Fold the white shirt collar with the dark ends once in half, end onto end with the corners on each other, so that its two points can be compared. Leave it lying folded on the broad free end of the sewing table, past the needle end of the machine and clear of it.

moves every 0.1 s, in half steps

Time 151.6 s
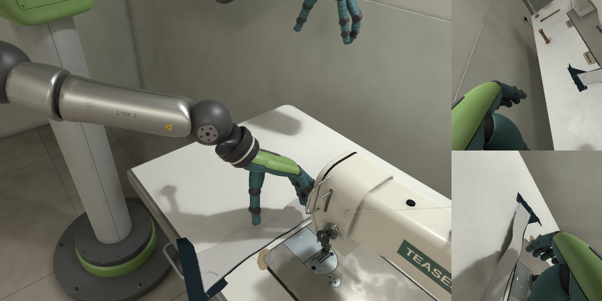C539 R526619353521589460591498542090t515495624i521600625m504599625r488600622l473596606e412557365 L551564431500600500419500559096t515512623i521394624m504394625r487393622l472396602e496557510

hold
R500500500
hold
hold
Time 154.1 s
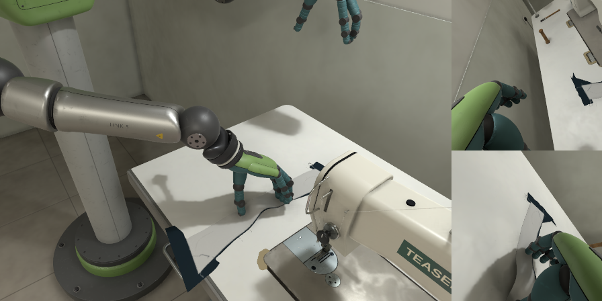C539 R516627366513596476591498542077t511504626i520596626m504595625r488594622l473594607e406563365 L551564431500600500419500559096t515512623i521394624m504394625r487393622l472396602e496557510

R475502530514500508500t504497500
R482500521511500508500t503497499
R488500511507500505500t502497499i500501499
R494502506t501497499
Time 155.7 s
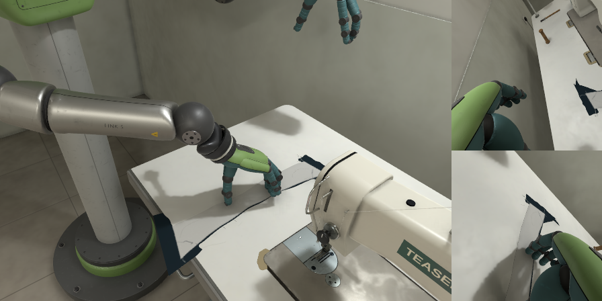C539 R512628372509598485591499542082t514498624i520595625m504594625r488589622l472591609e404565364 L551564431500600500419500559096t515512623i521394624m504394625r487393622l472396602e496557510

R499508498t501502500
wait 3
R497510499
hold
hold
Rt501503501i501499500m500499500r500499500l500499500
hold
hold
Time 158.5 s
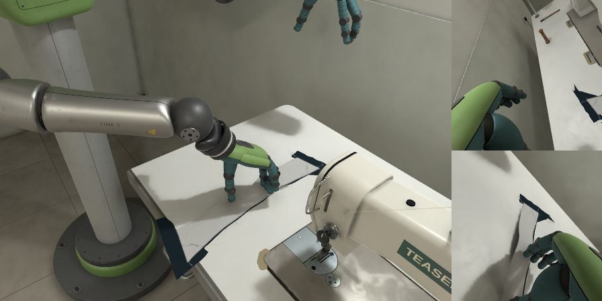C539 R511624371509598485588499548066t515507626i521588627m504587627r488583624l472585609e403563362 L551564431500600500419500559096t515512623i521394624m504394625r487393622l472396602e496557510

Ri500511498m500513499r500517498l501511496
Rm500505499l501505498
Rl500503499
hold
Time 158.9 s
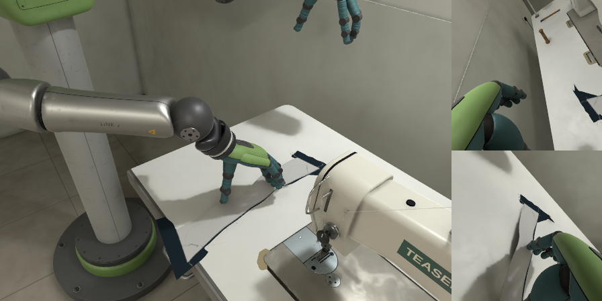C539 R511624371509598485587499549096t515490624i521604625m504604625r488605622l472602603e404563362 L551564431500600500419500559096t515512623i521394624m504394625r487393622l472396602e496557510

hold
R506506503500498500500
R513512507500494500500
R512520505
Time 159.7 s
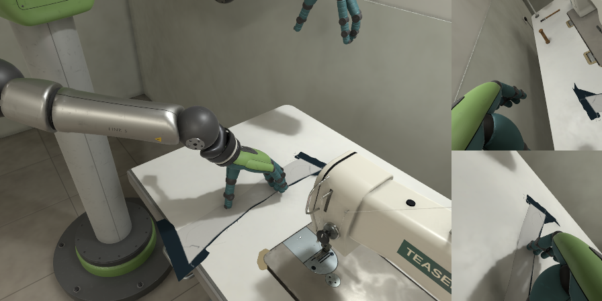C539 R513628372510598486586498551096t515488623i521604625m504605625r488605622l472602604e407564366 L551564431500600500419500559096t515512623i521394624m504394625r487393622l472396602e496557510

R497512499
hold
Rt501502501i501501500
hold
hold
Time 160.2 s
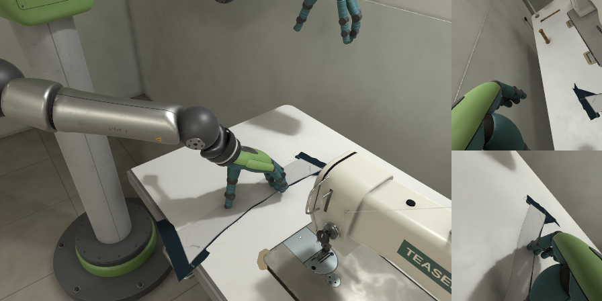C539 R513628372510598486586498551096t515488623i521604625m504605625r488605622l472602603e407564366 L551563431500600500419500559096t515512623i521394624m504394625r487393622l472396602e496557510

Rt500510502i500494501m500494500r500495500l500496502
R496512497501500502500t500512501i500489500m500489500r500490500
Rt500511501i500493501m500489500r500489500l500495502
Rt501508501i500493501m500495500r500496500l500496502
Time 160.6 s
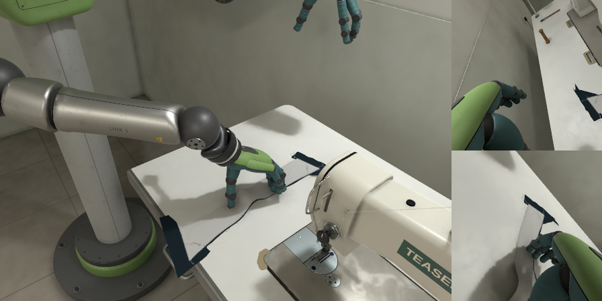C539 R513628372510598486586499551087t513495624i520600625m504594625r488595622l473595607e407563366 L551564431500600500419500559096t515512623i521394624m504394625r487393622l472396602e496557510

Rt502506501r500496500
Rt502510502i500491501m500499500r500495500l500498501
Rt502519502i500487502m500496500
Rt503525502i500485502m500495500l500498501
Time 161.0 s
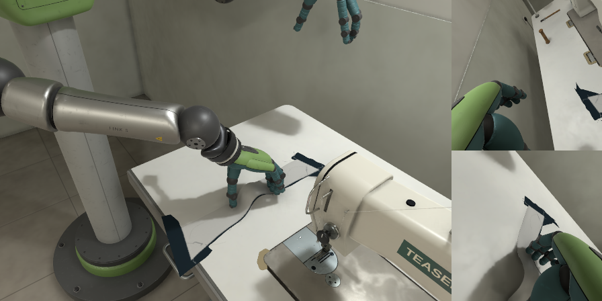C539 R513628372510598486586499551082t512498624i520597625m504592625r488591622l473592608e407563366 L551563431500600500419500559096t515512623i521394624m504394625r487393622l472396602e496557510

R495514498t503523501i500487501m500495500r500498500
Rt504518500i501489501m500496500r500498500l500498501
Rt503512499i501492500r500497500l500497501
Rt503506499i501495500m500498500r500495500l500495501
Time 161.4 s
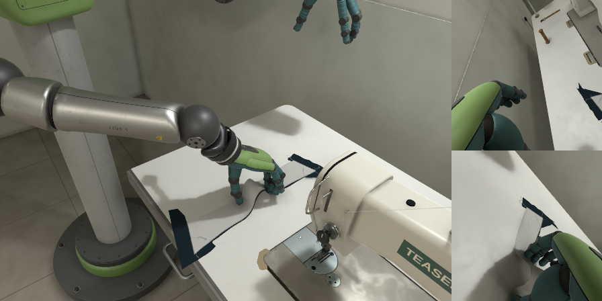C539 R513627372510598486586499551060t512513625i520588626m504587625r488588622l473590609e407563366 L551563431500600500419500559096t515512623i521394624m504394625r487393622l472396602e496557510

Rt503502499i501494499m500497500r500493500l500494500
Rm500496500r500493500l500494500
Rt503506500i501491500m500495500r500494500l500495499
R493512499t503514499i500487500m500493500r500495500l500496500
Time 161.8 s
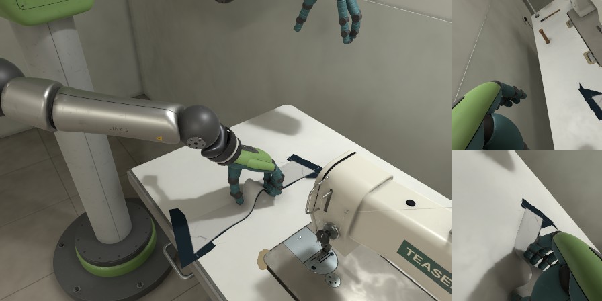C539 R513627372510598486586498551054t513514624i521585625m504582625r488579622l473581609e407563366 L551564431500600500419500559096t515512623i521394624m504394625r487393622l472396602e496557510

Rt504518498i500485499m500493499l500497500
R495512498t503517497i500486499m500492499r500496500l500496500
Rt502513497i500486498m500492499r500493500l500493500
Rt501510498i500488499m500492500r500492500l500492500
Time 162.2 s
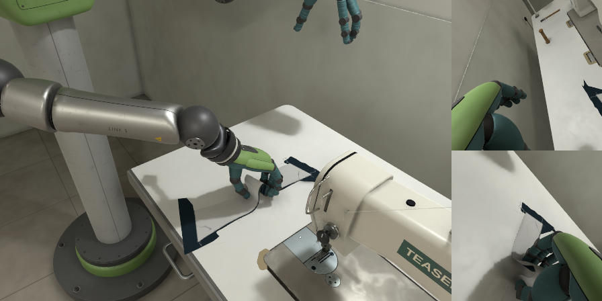C539 R513627372511598486586498551022t516534621i520571624m504572624r488573622l473575609e407564366 L551564431500600500419500559096t515512623i521394624m504394625r487393622l472396602e496557510

Rt500507498i500489498m500493499r500493500l500493500
Rt500506499i500491499m500494499r500494500l500494500
Rt500505499i501492499m500495499r500494500l500495500
Rt500504499m500496500l500496500
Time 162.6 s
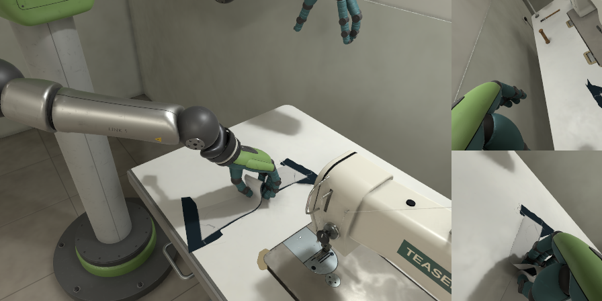C539 R513628372511598486586498551007t516541620i521562623m504564623r488565622l472567609e407564366 L551564431500600500419500559096t515512623i521394624m504394625r487393622l472396602e496557510

Rt500504499i500495500m500496500r500496500l500496500
Rt500504499i500496500m500496500r500497500l500496500
Ri500495500r500497500l500496500
Rt500504499i500495499m500497500r500497500l500497500
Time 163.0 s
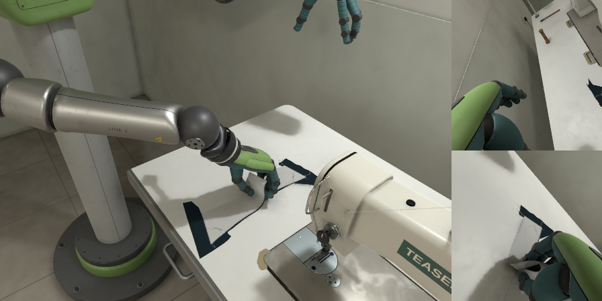C539 R513628372511599486586498551001t516544619i521559623m504560623r488561622l472563609e407564366 L551564431500600500419500559096t515512623i521394624m504394625r487393622l472396602e496557510

Ri500495499m500497500r500497500l500497500
Rt501505499i500495499m500497500r500497500
Ri500494499m500497500r500497500l500498500
Rt501506498m500497499l500498500
Ri500493498m500496499r500497499l500497500
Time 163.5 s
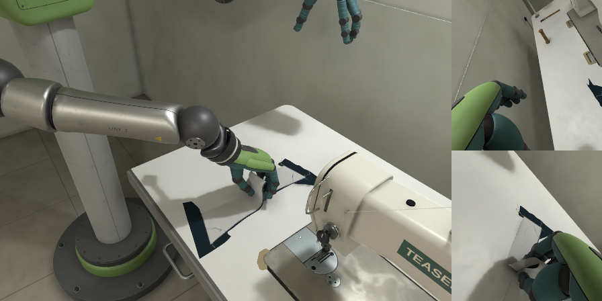C539 R513627372511598486586498551000t516544620i521558624m504558624r488557622l472559609e407564366 L551564431500600500419500559096t515512623i521394624m504394625r487393622l472396602e496557510

Rt500505498i500494498
Rt500504500i500494499m500498500
Rt500503500i500495499r500499500l500499500
Rt500501500i500496499r500499500
Rt500500501r500498500l500498500
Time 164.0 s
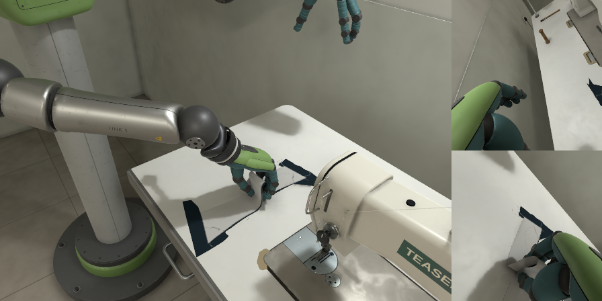C539 R513627372511598486586498551000t516544621i521557624m504557624r488555621l472556609e407563366 L551564431500600500419500559096t515512623i521394624m504394625r487393622l472396602e496557510

Rt500502500i500495499m500497500r500498500
R495508498t501509497i499492498m500496499
Rt501512495i499491497m500496498r500498500l500499500
Ri500490497m500495498l500498500
hold
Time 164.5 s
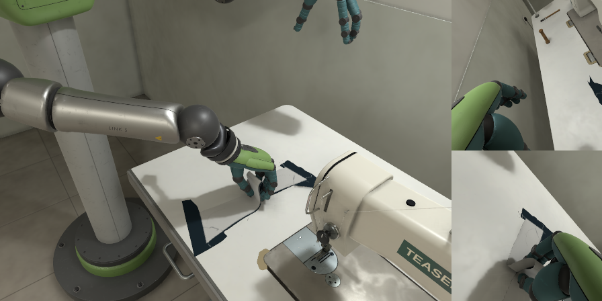C539 R513627372510599486586498551000t516543622i521556625m504555624r488552622l472554609e407563365 L551564431500600500419500559096t515512623i521394624m504394625r487393622l472396602e496557510

Rr500499500
Rt501513495r500499500
hold
R493502504500500500500r500499500
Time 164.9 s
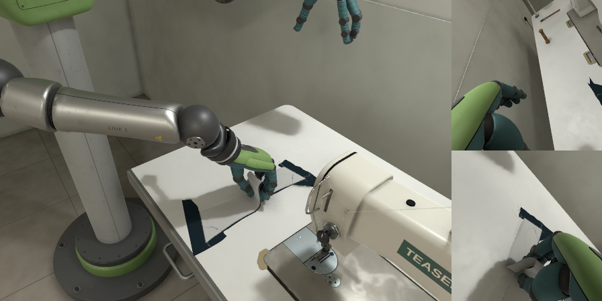C539 R513627372510598486586498551000t516543622i522556625m504555625r488551622l472553609e407563365 L551564431500600500419500559096t515512623i521394624m504394625r487393622l472396602e496557510

R489488513501498497500i499490496m500495498l500499500
R485466527502496492500r500499500
R483444539504496486500t501511496i499492497m500496499
R483432548505496484500t501509497
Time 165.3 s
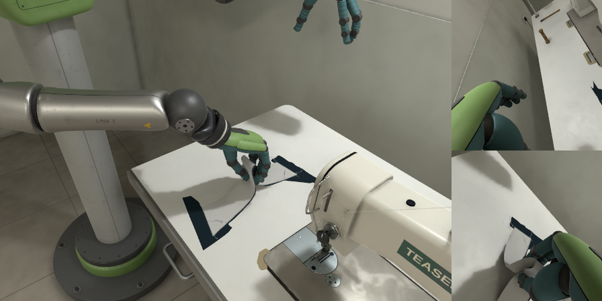C539 R510618379518598488584491553000t516543622i522556625m504554625r488550622l472552609e400566362 L551564431500600500419500559096t515512623i521394624m504394625r487393622l472396602e496557510

R487426555506494483500t501511496
R495426553508492482500t502513495i499490497m501495498r500499500
R503432546509492479500t502514494i499489496
R510438543511490474500m501494497
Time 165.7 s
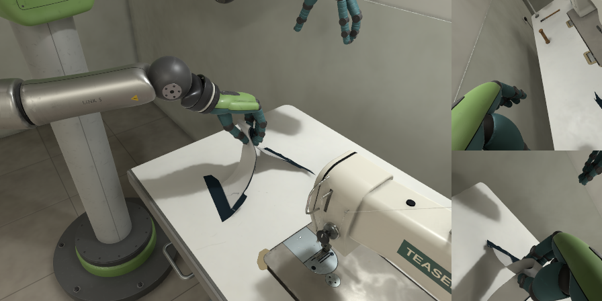C539 R510603390533594495578475557000t516543623i522555625m504554625r488550622l472552609e395567359 L551564431500600500419500559096t515512623i521394624m504394625r487393622l472396602e496557510

R519440542510490469500t501512496i499491497m500495498l500499500
R525440541512488468500t501510496i499492497
R529440541510488469500t500504499i499495498m500497499
R532440542510490469500i499494498r500499500
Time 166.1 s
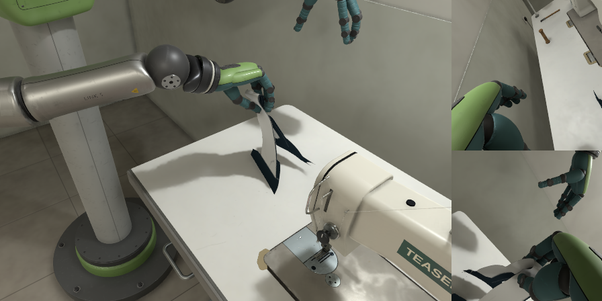C539 R517589399555584506565453560000t516543623i522556625m504554626r488549622l472551609e394569360 L551564431500600500419500559096t515512623i521394624m504394625r487393622l472396602e496557510

R532442542511490471500
R528448535510490472500
R524454530507492476500
R518466524506494483500
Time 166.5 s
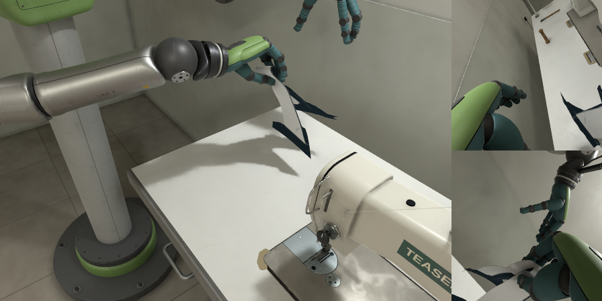C539 R523578407569571515551438560000t515542623i522555625m504554625r488549622l472551609e398569364 L551564431500600500419500559096t515512623i521394624m504394625r487393622l472396602e496557510

R512476518505496488500
R508486510502498492500
hold
hold
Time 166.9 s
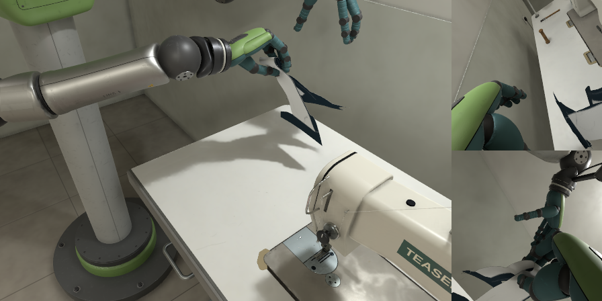C539 R524575409572568517547435560000t515542623i522555625m504554625r488549622l472551609e399570366 L551564431500600500419500559096t515512623i521394624m504394625r487393622l472396602e496557510

hold
hold
hold
hold
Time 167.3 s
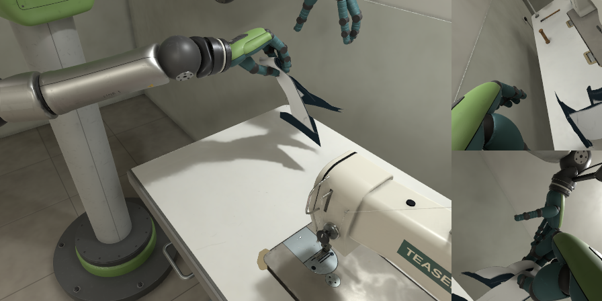C539 R524575409572568517547435560000t515542623i522555625m504554625r488549622l472551609e399570366 L551564431500600500419500559096t515512623i521394624m504394625r487393622l472396602e496557510

R490516494504498495500
R479532487508496489500
R466552475511494483500t501507498i499494498m500497499
R456562470512492477500t500506498
